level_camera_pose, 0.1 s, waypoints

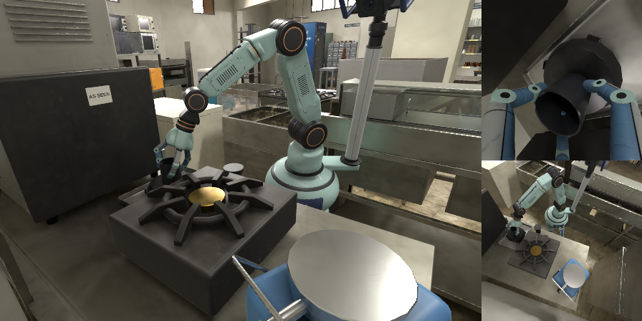R -255 368 820, -43 90 -10, 89 40 -22, 62, tips 0 -33 145, 37 24 146, -33 21 146. Camera 462, -1 39 92, 100 3 0
R436592455457590490589540478062t500500500i500500500m500500500

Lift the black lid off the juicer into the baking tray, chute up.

R436592455457590490589540478071t500495500i504503500m496503500
